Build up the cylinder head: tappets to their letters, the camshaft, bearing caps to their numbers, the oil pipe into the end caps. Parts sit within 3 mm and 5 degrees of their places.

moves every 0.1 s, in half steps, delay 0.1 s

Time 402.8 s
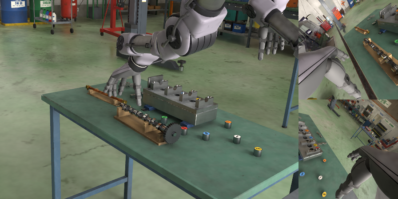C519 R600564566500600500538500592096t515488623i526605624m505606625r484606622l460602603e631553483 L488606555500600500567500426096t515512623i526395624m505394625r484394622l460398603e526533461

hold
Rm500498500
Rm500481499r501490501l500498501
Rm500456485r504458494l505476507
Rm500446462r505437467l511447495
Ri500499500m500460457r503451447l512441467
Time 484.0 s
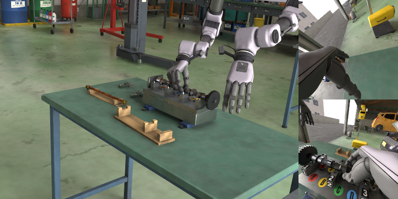C519 R543623638524586454430483431015t515530624i522565625m505555625r488543556l472540550e584569748 L572600539500600500533500594096t515512623i526395624m505394625r484394622l460398603e642528613

R498504500
hold
hold
R500506498500500500500t504524492i499489497m500493497
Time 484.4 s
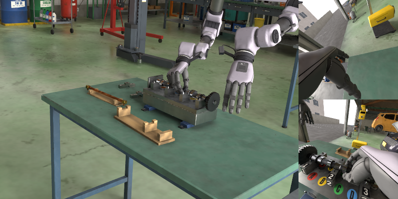C519 R543624638523586454430482431015t515530624i522565625m505555625r488543556l472540550e584569748 L572600539500600500533500594096t515512623i526395624m505394625r484394622l460398603e642528613

Rt501507498i500497499m500498499
Rt499500500i500501500m500501500
R500504500t499499500
R500502500i500501500m500502500
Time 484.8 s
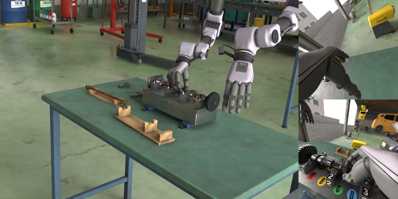C519 R543624638523586454430482431017t515528625i522565625m505555625r488543556l472540550e585570747 L572600539500600500533500594096t515512623i526395624m505394625r484394622l460398603e642528613

Rt500500499i500502500m500502500
R500502502500500498500t500498499i500504500m500504500
Rt501495499i501507500m500511500r500499503l500500503
Rt501493500i501509500m500515500r500499505l500499504
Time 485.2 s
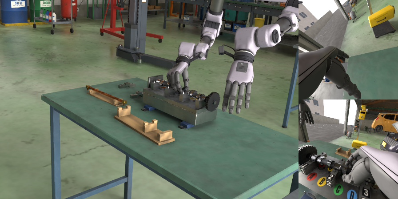C519 R543624637523586454430482431021t514526624i522568625m505558625r488543556l472540550e584570747 L572600539500600500533500594096t515512623i526395624m505394625r484394622l460398603e642528613

Rt501493500i501509500m500514500r500499505l501498508
R502502500t500497500m500508500r500499505l500499505
R502500502i500501500r500499505l501498507
R507482510r500498504l500499507
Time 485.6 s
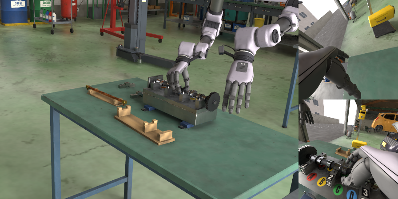C519 R543624638523586454430482431042t515519624i523578625m505574625r488542562l473538556e584570748 L572600539500600500533500594096t515512623i526395624m505394625r484394622l460398603e642528613

R513462521i500498500l500500506
R525458544i500497500l500501500
R536466564l500500497
R536474566l500500497
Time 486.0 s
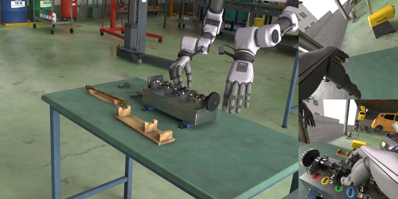C519 R546617643523586454430483431041t515519624i523576625m505575625r489540566l473538563e586566754 L572600539500600500533500594096t515512623i526395624m505394625r484394622l460398603e642528613

R532478558
R525484542
R518490531
R509494515
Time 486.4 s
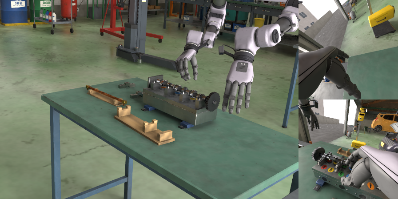C519 R553612655523586454430482431040t515519624i523575625m505575625r489540566l473538560e593558766 L572600539500600500533500594096t515512623i526395624m505394625r484394622l460398603e642528612

hold
hold
hold
hold
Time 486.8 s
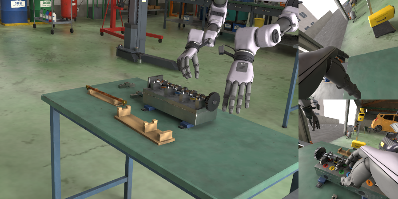C519 R554612657524586454430482431040t515519624i523575625m505575625r489540566l473538560e593556768 L572600539500600500533500594096t515512623i526395624m505394625r484394622l460398603e642528613

hold
hold
R502502502
hold
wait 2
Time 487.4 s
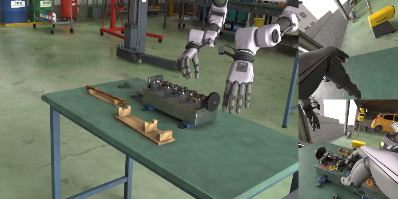C519 R555612657524586454430482431040t515519624i523575625m505575625r489540566l473538560e594556768 L572600539500600500533500594096t515512623i526395624m505394625r484394622l460398603e642528613

hold
Rt500497501i500504501m500496498
Rt500487502i501514502m500481487
Rt500478501i502520501m500473471
Rt500475498i502524498m500476457
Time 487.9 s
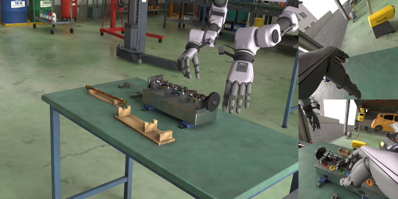C519 R555612657524586454430483431047t515510626i524585627m505561616r489540566l473538560e594556768 L572600539500600500533500594096t515512623i526395624m505394625r484394622l460398603e642528613

Rt500482497m500488469
Rt500490498m500499483
Rm500500493
hold
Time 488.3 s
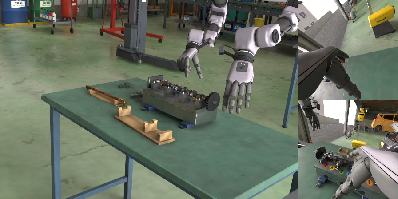C519 R555612657524586454430483431071t515488623i526604625m505544578r489540566l473538560e594556768 L572600539500600500533500594096t515512623i526395624m505394625r484394622l460398603e642528613

hold
Rm500500499 B499500500
B491500501
B476499503
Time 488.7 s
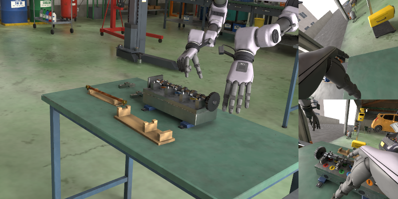C519 R555612657524586454430482431071t515488623i526604625m505544575r489540566l473538560e594556768 L572600539500600500533500594096t515512623i526395624m505394625r484394622l460398603e642528613

B461498504
B453497505
B452497505
B460498505
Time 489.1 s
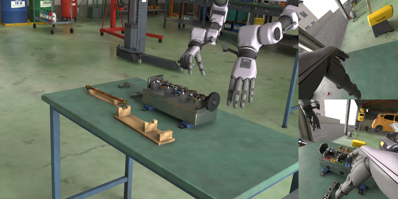C519 R560612673524586455431483430071t515488623i526604625m505544574r489540566l473538560e597556781 L579600555500600500532500595096t515512623i526395624m505394625r484394622l460398603e647528627

B474499503
hold
hold
hold
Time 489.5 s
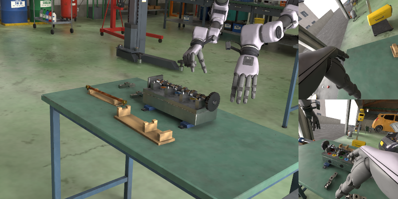C519 R563612682525586455431483430071t515488623i526604625m505544574r489540566l473538560e600556793 L583600564500600500531500595096t515512623i526395624m505394625r484394622l460398603e651528639

hold
hold
hold
R475490478502490504500i500497501
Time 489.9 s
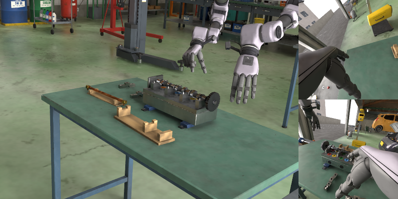C519 R563612681525586455431483430071t515488623i526604625m505544574r489540566l473538560e600556792 L583600563500600500531500595096t515512623i526395624m505394625r484394622l460398603e651528638

R447482457507478508500t500504501i499492501
R422472441507468510500t500507501i499489501
R412472440509464511500t500510501i499489500
R405480460511460513500t500510501i499490500
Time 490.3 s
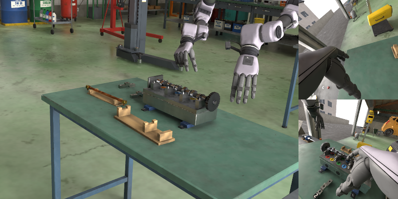C519 R550608672528589463446482417060t515494624i525594626m505544574r489540566l473538560e576557789 L583600563500600500531500595096t515512623i526395624m505394625r484394622l460398603e651528638

R401492486511456515500t500510500i499490500
R403504518511456515500t500511500i499495500
R412512540511458513500t500511500i500495500
R429514543509464511500t500503500i500495500
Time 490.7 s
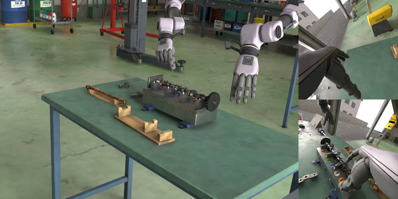C519 R529607672527594480478486404042t515507625i524584626m505544574r489540566l473538560e536537780 L583600563500600500531500595096t515512623i526395624m505394625r484394622l460398603e651528638

R442512534509472509500t501512499i499484498m500500498r500501498l500500498
R454512527507478508500t500500499i500499500m500499500r500500501l500500499
R458510527507478508500t500501500i500501500m500500501r500500501
R450514531508476507500i501507501m500500501l500500501
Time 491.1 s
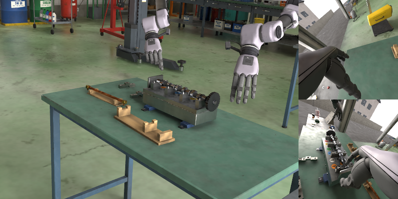C519 R517610680523597490499490400031t515514624i523576625m505543574r489540566l473538559e518515771 L583600563500600500531500595096t515512623i526395624m505394625r484394622l460398603e651528638

R432524538509466509500
R427542543509460511500
R436568534509466511500
R451586521509474509500
